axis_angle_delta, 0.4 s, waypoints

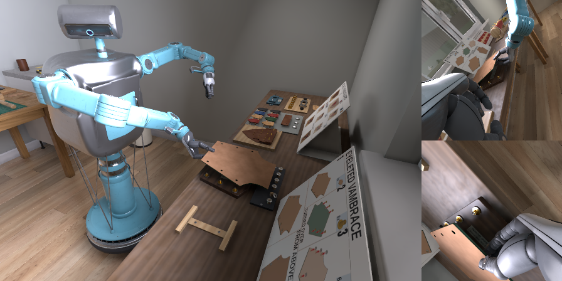R 627 -14 84, 99 4 10, 10 -4 -99, 0, tips 17 38 124, 21 51 125, 5 51 124. L 442 331 173, 9 -12 -99, -61 77 -15, 13, tips 18 -27 106, 18 -67 108, 6 -44 74. Base. Camera 952 -710 569, -37 79 -49, 90 44 1

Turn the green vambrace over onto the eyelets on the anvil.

right position: 0.1 -0.1 -1.7; rotation: -0.45 -0.89 -0.03 1.2; gripper: 0.0; thumb: 0.3 3.7 -2.1; index: -0.2 -2.3 -1.3; middle: 0.0 -1.3 -0.8
left position: 0.0 0.0 0.0; gripper: 1.3; thumb: 0.0 0.0 0.0; index: 0.0 0.0 0.0; middle: 0.0 0.0 0.0
base: 0.0 0.0 0.0
